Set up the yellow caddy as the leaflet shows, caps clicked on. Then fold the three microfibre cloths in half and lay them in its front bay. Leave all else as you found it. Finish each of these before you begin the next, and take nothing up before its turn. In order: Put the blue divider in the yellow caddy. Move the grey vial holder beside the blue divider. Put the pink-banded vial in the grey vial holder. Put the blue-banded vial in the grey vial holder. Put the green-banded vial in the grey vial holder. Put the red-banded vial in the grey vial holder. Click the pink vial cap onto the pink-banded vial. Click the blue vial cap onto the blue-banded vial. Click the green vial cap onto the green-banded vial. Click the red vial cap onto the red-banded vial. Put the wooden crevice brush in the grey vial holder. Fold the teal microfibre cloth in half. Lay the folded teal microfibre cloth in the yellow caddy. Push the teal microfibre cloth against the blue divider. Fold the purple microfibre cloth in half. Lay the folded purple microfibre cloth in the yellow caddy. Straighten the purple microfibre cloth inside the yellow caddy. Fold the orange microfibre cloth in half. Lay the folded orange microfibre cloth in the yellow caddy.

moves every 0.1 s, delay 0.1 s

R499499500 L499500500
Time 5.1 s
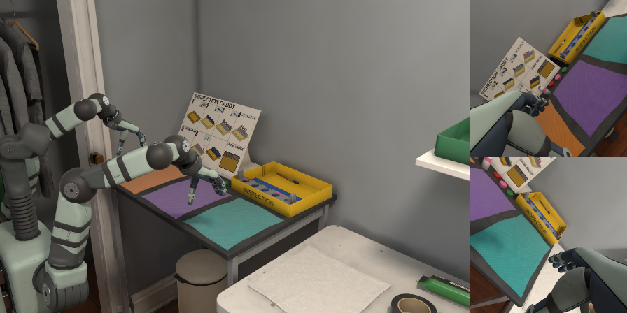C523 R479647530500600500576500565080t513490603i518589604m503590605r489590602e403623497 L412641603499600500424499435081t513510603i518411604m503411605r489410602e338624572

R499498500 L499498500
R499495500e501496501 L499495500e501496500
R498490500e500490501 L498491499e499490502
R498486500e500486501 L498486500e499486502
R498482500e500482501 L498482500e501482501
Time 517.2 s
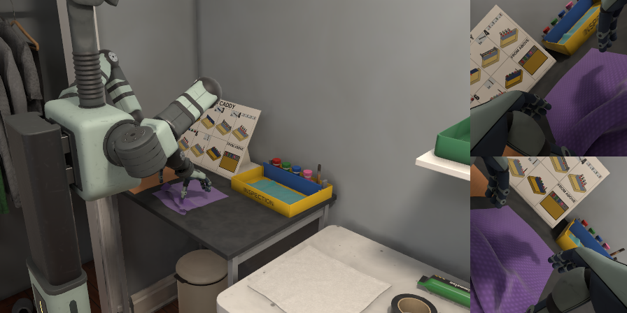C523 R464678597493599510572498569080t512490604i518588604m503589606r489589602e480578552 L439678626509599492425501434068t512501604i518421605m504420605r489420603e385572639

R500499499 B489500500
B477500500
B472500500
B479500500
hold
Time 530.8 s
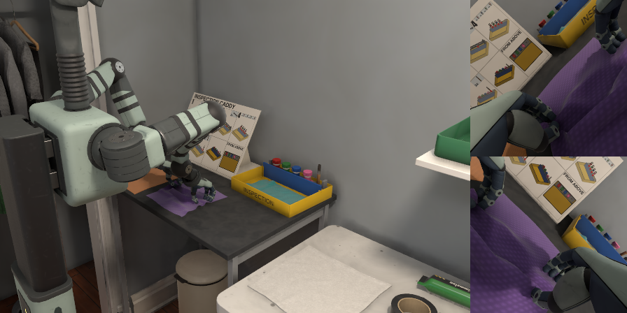C523 R469688602493599511572498569031t514522603i518564605m504566604r490567602e483592542 L443689630510599492425503434008t514462598i517446603m504435604r490433602e392578631

R500501498t499487501i500503500m500502501r500502500 L499500499t498525506i500488502m500498501r499500500
R501502499i500499500m499501501r500499500 L500500499t499517504i500494501m500502501r500504500
Rt499491501 L500500500t499513502i500494501m500499502r500499500
R501502499t499492500i500499500 Lt500510501i500496500m500498501
Rt499492500 L500501499t499510501i500497500m500497501
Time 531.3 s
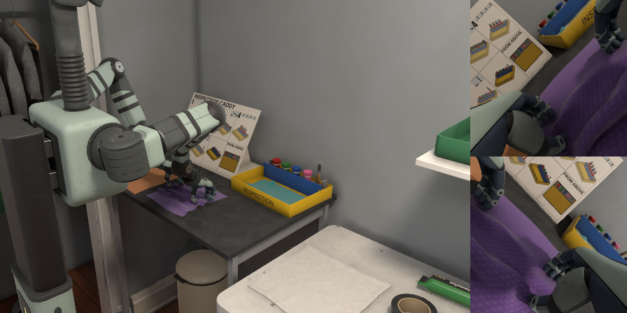C523 R470687602493599511572498569040t513513604i518566605m503565605r490568602e483592542 L443689630510599492425503434034t513483604i518435606m503436605r490435602e392578631

Rt499492500m500503501 Lt499509501m500496501
Rm500504501 Lt500509500m500496501
Lm500496501
Rt499495501m500505502 Lt500508500
Rt499496501 L499501499
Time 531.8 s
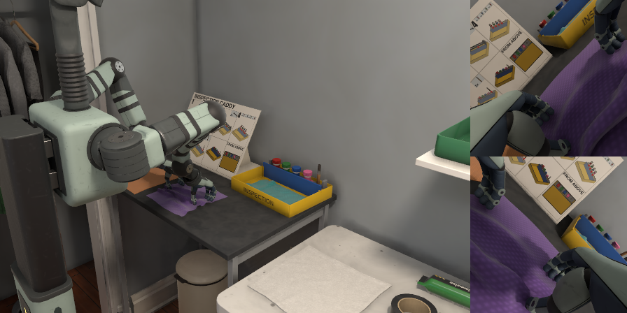C523 R470687602493599510572498569043t513510604i518566605m503565605r490567602e483592542 L443688630510599492425503434043t513489604i518433605m503434605r490433602e392577631

R499501498 L499499499m500496500
R499500498t499496500m500505501 L499498499t500503500
R500499498t499497500m500505501 Lt500499500i500501500m499500500r500501500
Rt500504499i500497500m500498500r500496500 Lt501489499i500505499m500505499r500504500
Rt501518498i500491499m500493499r500493500 Lt501478497i500511498m500509498r500506500
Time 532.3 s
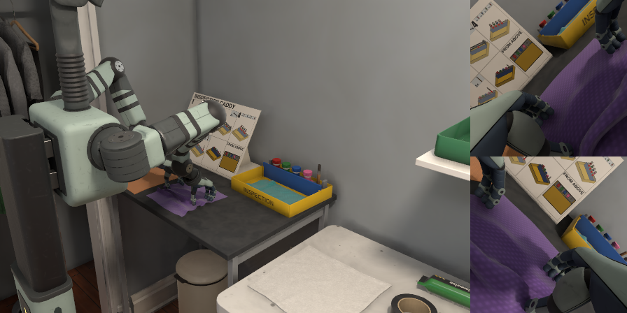C523 R470687602493599510572498569046t512507605i518566605m503567606r490567602e483592542 L443688630510599492425502434047t513493605i518434605m503432606r490434602e392577631

Rt503530493i500484497m500489497 Lt500499500i500498500m500501500r500498500
Rt503529492i500484496m500490497r500495500 L500498499t499505501i500494501m500497501r500495500
R499497499t501511497i500495499m500497499r500500499 L500496499m500495501
R499495499t499491503i500506502m500503501r500501500 L499494499t500503500i500499500m500499500r500499500
R500492499t498476506i500515503m500509502r500506500 L499491498t500504500i500497500m500497500r500497500
